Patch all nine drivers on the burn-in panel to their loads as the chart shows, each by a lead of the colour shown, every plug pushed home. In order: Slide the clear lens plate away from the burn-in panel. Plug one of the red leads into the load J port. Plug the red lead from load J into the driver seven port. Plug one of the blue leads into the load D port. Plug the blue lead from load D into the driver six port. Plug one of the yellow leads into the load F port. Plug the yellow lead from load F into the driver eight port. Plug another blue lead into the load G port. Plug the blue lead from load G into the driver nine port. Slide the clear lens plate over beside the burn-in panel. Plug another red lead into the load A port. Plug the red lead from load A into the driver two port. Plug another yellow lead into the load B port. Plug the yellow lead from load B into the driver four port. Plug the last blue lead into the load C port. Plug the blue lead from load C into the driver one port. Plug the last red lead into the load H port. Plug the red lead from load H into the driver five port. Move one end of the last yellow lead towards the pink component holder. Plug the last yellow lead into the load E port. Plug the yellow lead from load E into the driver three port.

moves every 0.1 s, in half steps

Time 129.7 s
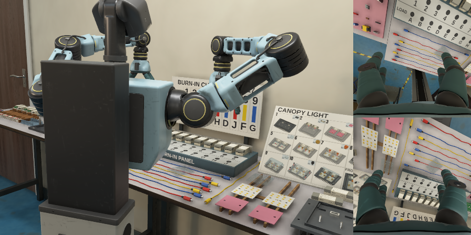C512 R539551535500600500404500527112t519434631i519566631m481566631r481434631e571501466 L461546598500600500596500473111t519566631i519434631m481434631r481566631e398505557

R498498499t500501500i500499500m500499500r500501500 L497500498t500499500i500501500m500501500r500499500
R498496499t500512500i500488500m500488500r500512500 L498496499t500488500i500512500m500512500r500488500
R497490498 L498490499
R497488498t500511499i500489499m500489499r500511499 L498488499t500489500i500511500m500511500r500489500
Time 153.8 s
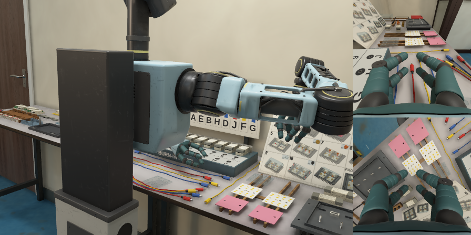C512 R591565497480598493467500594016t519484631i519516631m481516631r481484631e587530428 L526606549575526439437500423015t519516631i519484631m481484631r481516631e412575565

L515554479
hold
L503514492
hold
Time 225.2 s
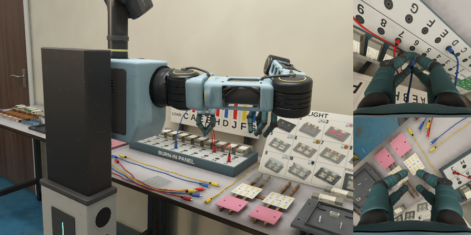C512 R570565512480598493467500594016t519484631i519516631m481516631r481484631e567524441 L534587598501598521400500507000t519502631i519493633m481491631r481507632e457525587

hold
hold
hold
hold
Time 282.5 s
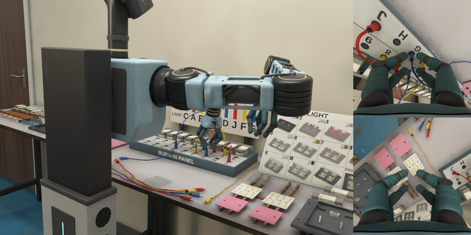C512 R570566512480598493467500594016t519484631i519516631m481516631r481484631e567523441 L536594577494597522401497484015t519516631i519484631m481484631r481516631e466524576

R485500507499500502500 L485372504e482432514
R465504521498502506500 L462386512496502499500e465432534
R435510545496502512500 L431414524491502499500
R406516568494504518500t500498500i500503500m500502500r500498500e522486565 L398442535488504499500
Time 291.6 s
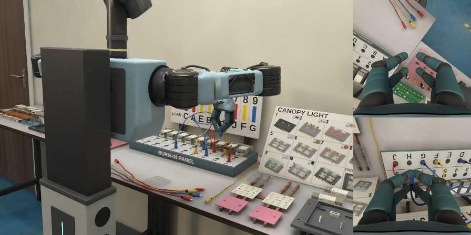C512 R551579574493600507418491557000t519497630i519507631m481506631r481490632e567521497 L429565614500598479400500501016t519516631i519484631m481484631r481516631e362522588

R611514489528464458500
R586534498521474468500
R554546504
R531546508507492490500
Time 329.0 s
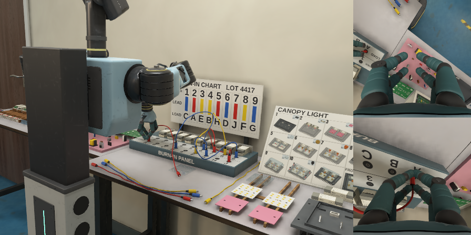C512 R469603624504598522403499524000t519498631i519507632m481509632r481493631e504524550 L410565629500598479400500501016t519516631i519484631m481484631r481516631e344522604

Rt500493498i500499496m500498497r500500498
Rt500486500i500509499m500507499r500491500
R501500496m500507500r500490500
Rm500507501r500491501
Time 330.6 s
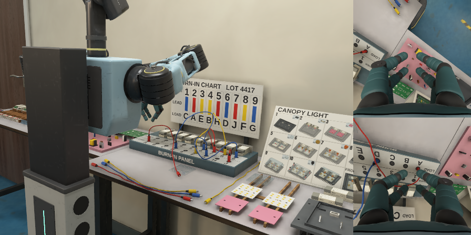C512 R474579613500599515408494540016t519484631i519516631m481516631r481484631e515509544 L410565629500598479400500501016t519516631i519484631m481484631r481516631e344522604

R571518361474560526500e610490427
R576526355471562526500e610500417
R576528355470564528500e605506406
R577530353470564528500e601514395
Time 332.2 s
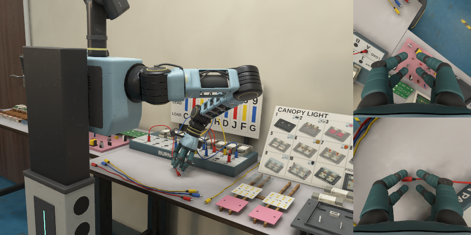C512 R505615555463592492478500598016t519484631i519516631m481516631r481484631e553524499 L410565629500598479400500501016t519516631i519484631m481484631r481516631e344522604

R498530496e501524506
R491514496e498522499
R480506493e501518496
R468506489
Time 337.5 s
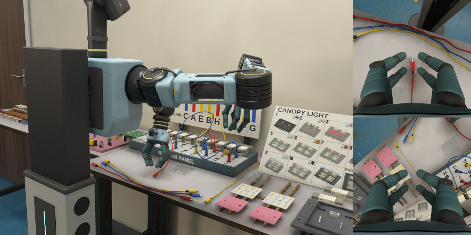C512 R551565526480598493467500594017t519484631i519516631m481517631r481484631e548522455 L482610543487594468406499535022t519519631i519481631m481481631r481519631e433532606

hold
hold
hold
hold
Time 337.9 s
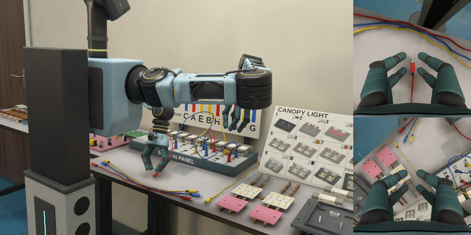C512 R551565526480598493467500594017t519484631i519516631m481517631r481484631e548522455 L481613543488594468406500535022t519519631i519481631m481481631r481519631e433533606

hold
hold
R494498501
L496500502
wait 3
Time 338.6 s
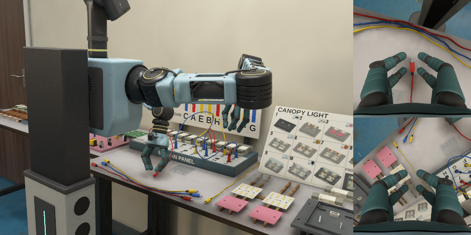C512 R551565526480598493467500594017t519484631i519516631m481517631r481484631e548522455 L481613543488594468406500535022t519519631i519481631m481481631r481519631e433533606

hold
L498504499
L498510499
L497518500
L499524502e509508491
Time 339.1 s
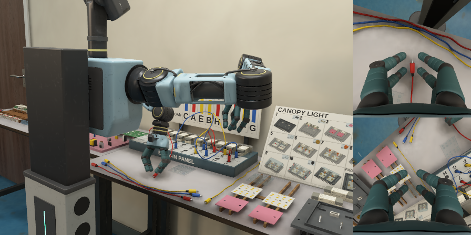C512 R551565526480598493467500594017t519484631i519516631m481517631r481484631e548522455 L481615543488594468406500535022t519519631i519481631m481481631r481519631e433534606

L499526502
L499524502
L497520500
L497514500t500495500i500505500m500504500r500496500
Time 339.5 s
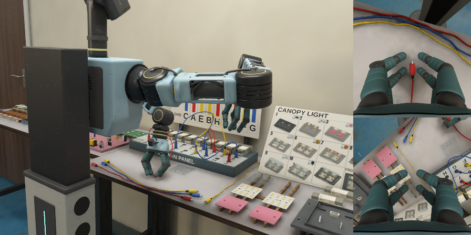C512 R551565526480598493467500594017t519484631i519516631m481517631r481484631e548522455 L482618543488594468406500535021t519519631i519481631m481481631r481519631e434535605

hold
Lt500495500i500505500m500504500
Lt500495500i500505500m500505500r500495500
Lt500495500i500505500
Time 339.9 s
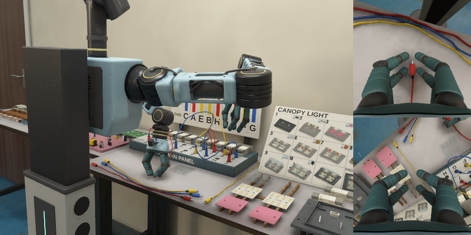C512 R551565526480598493467500594017t519484631i519516631m481517631r481484631e548522455 L482618543488594468406500535008t519512631i519487631m481484631r481517631e434535605

R497498500 Lt500495500i500505500m500505500r500495500
Lt500495500i500505500m500505500r500501500
Lt500495500i500505500m500505500r500501500
Lt500496500i500505500m500505500
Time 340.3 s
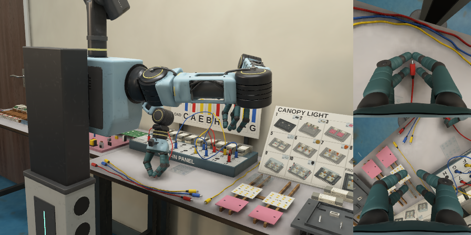C512 R551565526480598493467500594017t519484631i519516631m481517631r481484631e548522455 L482618543488594468406500535000t519507631i519492631m481488631r481517631e434535605

Lm500505500
Lm500505500
L496502499m500505500
L496496499m500505500
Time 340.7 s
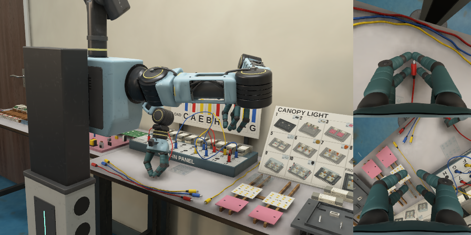C512 R551565526480598493467500594017t519484631i519516631m481517631r481484631e548522455 L482618543488594468406500535000t519506632i519493632m481491631r481518631e434535605

L496488499m500501500r500499500
L496478499t500495498i500508497m500504498r500494499
L496468499
L497464500t500495498m500505498r500494498
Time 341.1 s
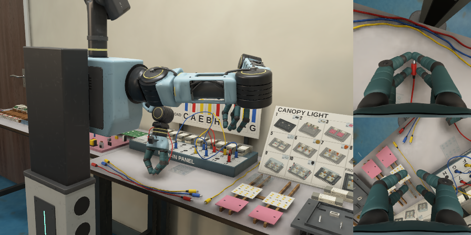C512 R551565526480598493467500594017t519484631i519516631m481517631r481484631e548522455 L481615543488594468406500535000t519506632i519494632m481492631r481517631e433534606

L497472500
L498482499
Li500507497
Lt500496498i500506497
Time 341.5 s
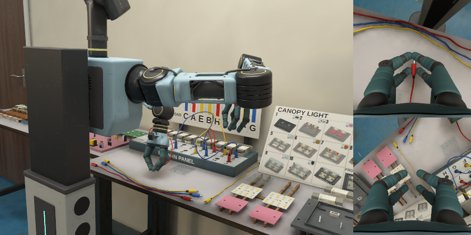C512 R551565526480598493467500594017t519484631i519516631m481517631r481484631e548522455 L481612543488594468406500535000t519506632i519493632m481492631r481516631e433533606

hold
hold
L502500494500492500500
L508500489500480500500t500497498i500506497
L516502477500462500500
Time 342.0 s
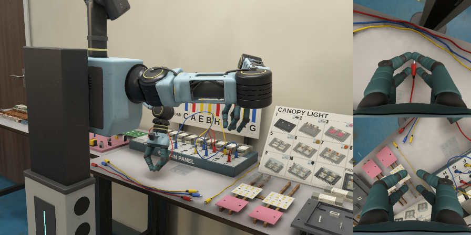C512 R551565526480598493467500594017t519484631i519516631m481517631r481484631e548522455 L482612542490594467404500530000t519506631i519493631m481492631r481516631e433533606

L524502470500448500500i500505497
L529502464500436500500e518490486
L531502461500432500500
L530504462501434498500t500497499
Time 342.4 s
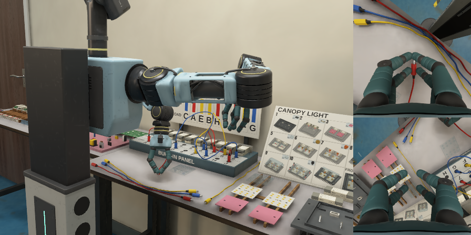C512 R551565526480598493467500594017t519484631i519516631m481517631r481484631e548522455 L488613537500594466400499496000t519506631i519493631m481492631r481516631e435532604

L526510467500442497500
L519520477500458497500t500498499
L511528485498474499500
L505528494
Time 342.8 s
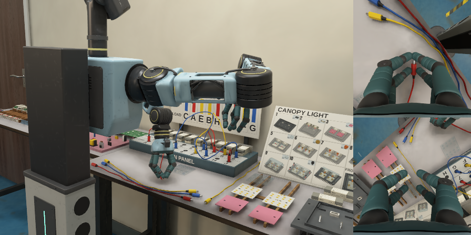C512 R551565526480598493467500594017t519484631i519516631m481517631r481484631e548522455 L491616533508594467404500474000t519506631i519493631m481492631r481516631e438532602

L500524497i500504498m500504498r500496499
Lt500502499i500499499m500501498r500498499
Lt500510500i500491500m500494500r500501500
Lt500515500i500486500m500490500r500502500
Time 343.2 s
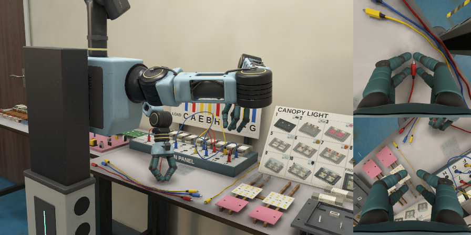C512 R551565526480598493467500594017t519484631i519516631m481517631r481484631e548522455 L491618533509594467404500473006t519512631i519489631m481490630r481516631e439533601

L497502500i500487501m500489501r500503501
Li500492501m500490501
L497498500t500501500i500497500m500491501r500504501
L497482500
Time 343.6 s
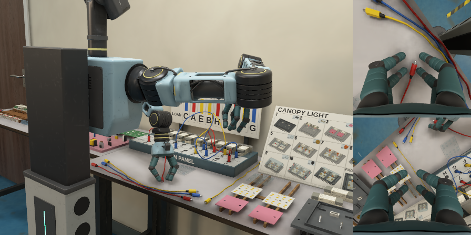C512 R551565526480598493467500594017t519484631i519516631m481517631r481484631e548522455 L491618533509594467404500473025t519521631i519479631m481481631r481518631e439533601

L497464500i500501500m500494501r500504501
L498446499m500499500r500502500
L497442498t500499500m500503500r500500499e494466508
L498456499r500499500e496474505
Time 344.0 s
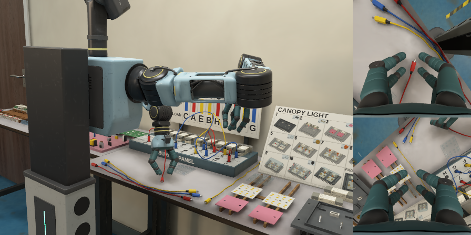C512 R551565526480598493467500594017t519484631i519516631m481517631r481484631e548522455 L491611533509594467404500473023t519520631i519480631m481479631r481520631e438530602

Li500501500r500499500e502480501
Re500504503 L497490500
Le500498500
hold
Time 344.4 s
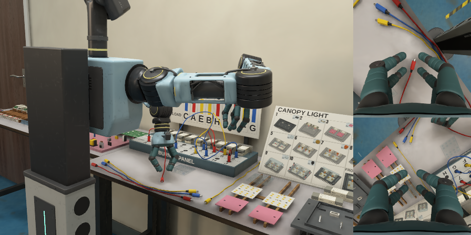C512 R551565526480598493467500594017t519484631i519516631m481517631r481484631e548522455 L491609533509594467404500473022t519520631i519481631m481481631r481519631e438527602

hold
hold
L496500505492498497500t500499500i500504499m500504499r500496499
L496502509480498493500t500495499i500509497m500509497r500491497
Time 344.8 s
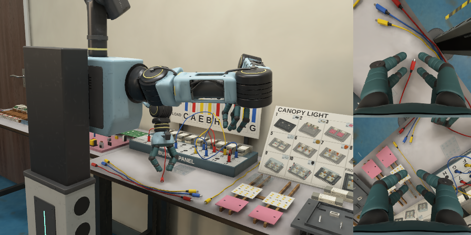C512 R551565526480598493467500594017t519484631i519516631m481517631r481484631e548521455 L491609533510593465404500472020t519519631i519483631m481482631r481518631e437528603

L494504518461498489500t500499500i500503499m500503499r500497499
L492506524445500484500i500497501m500498501r500502501
L490508530435500480500
L491510533431500479500
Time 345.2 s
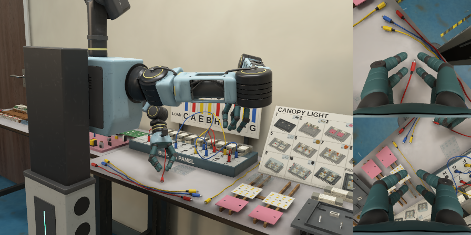C512 R551565526480598493467500594017t519484631i519516631m481517631r481484631e548521455 L491609536516579440404499473019t519518631i519482631m481483631r481517631e425539611

L491512536429498478500
L491516536428498477500m500499500r500501500
L491518536428498477500
L490518535429498478500
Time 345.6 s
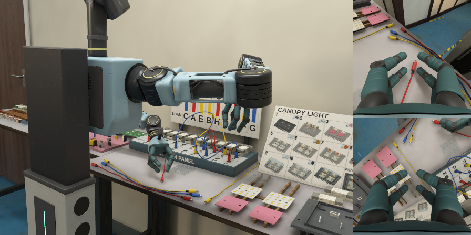C512 R551565526480598493467500594017t519484631i519516631m481517631r481484631e548522455 L490611541524548416404499473020t519518631i519482631m481482631r481518631e408559611

L490514527440498481500
L492512521452496485500
hold
L496502505485498494500
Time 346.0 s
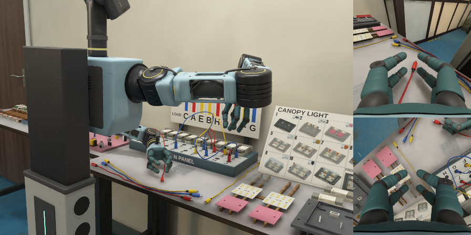C512 R551565526480598493467500594017t519484631i519516631m481517631r481484631e548522455 L489612545528524407404500471020t519518631i519482631m481482631r481518631e403571604

hold
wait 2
L497500500
hold
L498504496
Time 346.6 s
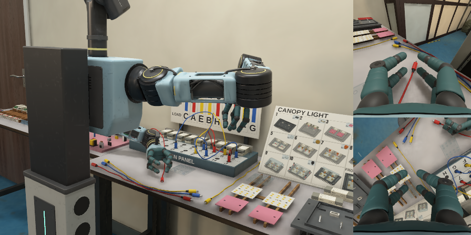C512 R551565526480598493467500594017t519484631i519516631m481517631r481484631e548522455 L489612545528522407404500471020t519518631i519482631m481482631r481518631e402572603

L499510492500502500500
L501520486
L502528484
L501532486e518508489
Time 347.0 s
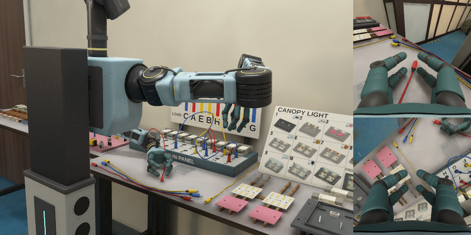C512 R551565526480598493467500594017t519484631i519516631m481517631r481484631e548522455 L490615543527522406404500472020t519518631i519482631m481482631r481518631e404573602

L500528490502500501500e514506491
L499518494t500496501i500505500m500505500r500495500
hold
Lt500495500i500505500m500505500
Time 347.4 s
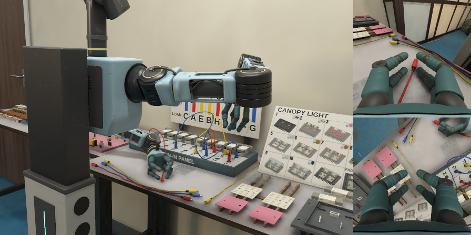C512 R550565526480598493467500594017t519484631i519516631m481517631r481484631e548521455 L490617542527522406404500472013t519515631i519485631m481482632r481518632e405573601

Lt500494500i500505500m500506500r500494500
Lt500494500i500505500m500507499r500493499
L497510498t500495500i500505500m500507499r500492499
Lt500494500i500505500m500508499r500492499
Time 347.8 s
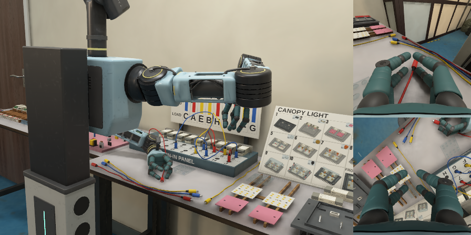C512 R551565526480598493467500594017t519484631i519516631m481517631r481484631e548522455 L490617542527522406404500472001t519508631i519491631m481484632r481516632e405573601

Li500505500m500508499r500492499
L497506498i500505500m500508499r500491499
L498498496m500509498r500490498
L497482500503502502500t500498499m500510498r500490498
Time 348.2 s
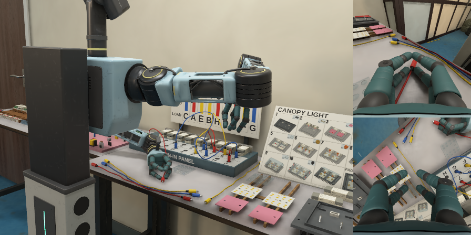C512 R551565526480598493467500594017t519484631i519516631m481517631r481484631e548522455 L490617542527523406404500472000t519506632i519493632m481489632r481510632e405573601

L496460512506504502500t500497499i500504498m500505498r500495498
L494432535516508502500t500491496i500512494m500511495r500489495
L489412563525514503500t500483491i500524486m500523487r500477487
L485398588535518506500t500476485i500534476m500534477r500466477e505402568
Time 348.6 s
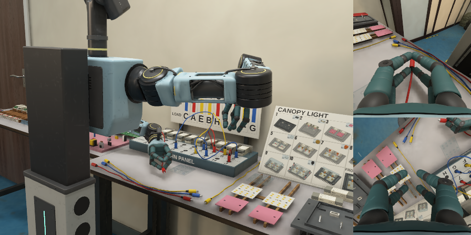C512 R551565526480598493467500594017t519484631i519516631m481517631r481484631e548522455 L489609546524530407403500475000t519505631i519494632m481491631r481508632e404568606

L485390603541522508500t500475484i500537473m500536475r500464474e510390564
L485390613546524509500m500535475e516382556
L487394617549524508500e515384543
L490406619554520507500
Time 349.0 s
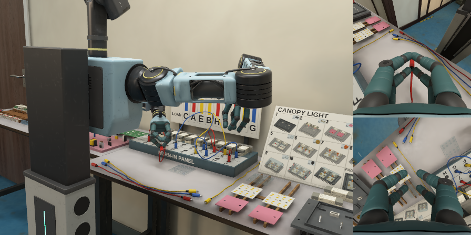C512 R551565526480598493467500594017t519484631i519516631m481517631r481484631e548522455 L487591566510554417401501488000t519504631i519494632m481492631r481508631e405550616

L493426621562516506500
L497446624570514506500
L501460624575512502500
L504470627578510502500e518412503
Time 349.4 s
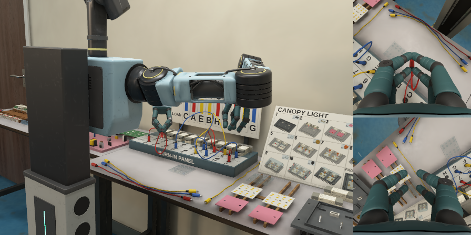C512 R551565526480598493467500594017t519484631i519516631m481517631r481484631e548522455 L487583586503581441400501496000t519504631i519494632m481492631r481507631e408535619

L503474628580508502500
L505476630580508502500
L504478631580508502500
L505482630580510502500
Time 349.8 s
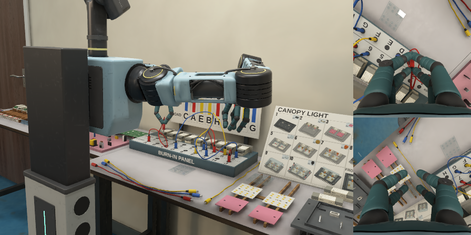C512 R551565526480598493467500594017t519484631i519516631m481517631r481484631e548522455 L488580607501598480400501501000t519504631i519494632m481492631r481507631e410523619

L503486628579508500500e514450491
L505500615569508501500e514464491
L508522595554506500500
L509538569537504500500
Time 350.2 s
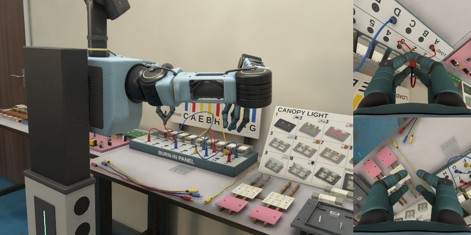C512 R551565526480598493467500594017t519484631i519516631m481517631r481484631e548522455 L489581625501599515400500505000t519504631i519494632m481492631r481507631e412517617

L508546543
L505540524
L502526511
hold
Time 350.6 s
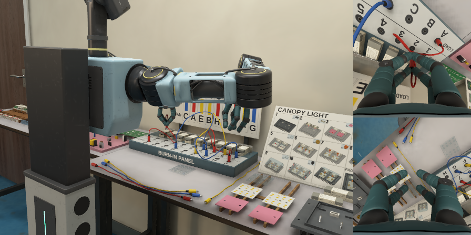C512 R551565526480598493467500594017t519484631i519516631m481517631r481484631e548522455 L490587630501598521400499506000t519504631i519494632m481492631r481507631e414519617

hold
hold
hold
L497500490
L496500482498500499500
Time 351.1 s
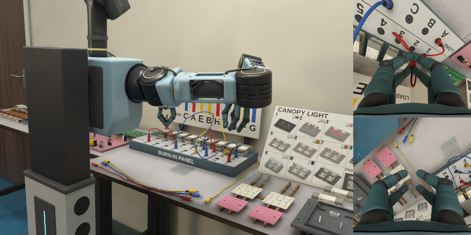C512 R551565526480598493467500594017t519484631i519516631m481517631r481484631e548522455 L490588629501598521400500506000t519504631i519494632m481492631r481507631e414519617

L493502465
L492504457498500496500
L492516460
L494528474498500496500
